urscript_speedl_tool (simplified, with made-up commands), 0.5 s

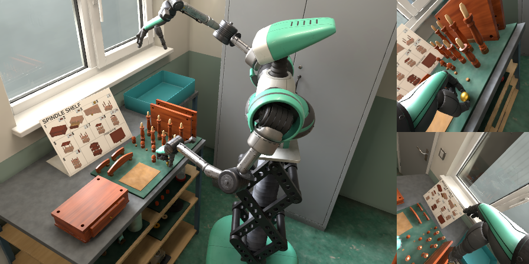R -188 541 1450, 0 100 0, -99 0 14, 96, tips 15 -12 123, 21 106 124, 4 106 125, -13 107 122, -28 104 102. L -114 1080 1285, 0 100 0, 51 0 -86, 9, tips 15 -29 124, 16 -63 125, 6 -43 70, -10 -40 62, -21 -40 56. Base. Camera 1112, 2 57 82, 100 -3 0

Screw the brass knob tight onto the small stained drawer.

right: speedl(in_tool([0.000, 0.000, 0.000, 0.00, 0.00, 0.00]), a=5)
right: rq_move(0)
right: set_thumb([0.000, 0.000, 0.000])
right: set_index([0.000, 0.000, 0.000])
right: set_middle([0.000, 0.000, 0.000])
right: set_ring([0.000, 0.000, 0.000])
right: set_little([0.000, 0.000, 0.000])
left: speedl(in_tool([0.000, 0.000, -0.014, 0.00, 0.00, 0.00]), a=5)
left: rq_move(255)
left: set_thumb([0.000, 0.000, 0.000])
left: set_index([0.000, 0.000, 0.000])
left: set_middle([0.000, 0.000, -0.009])
left: set_ring([0.000, -0.001, -0.006])
left: set_little([-0.001, -0.002, -0.007])
set_base([0.000, 0.000, 0.000])
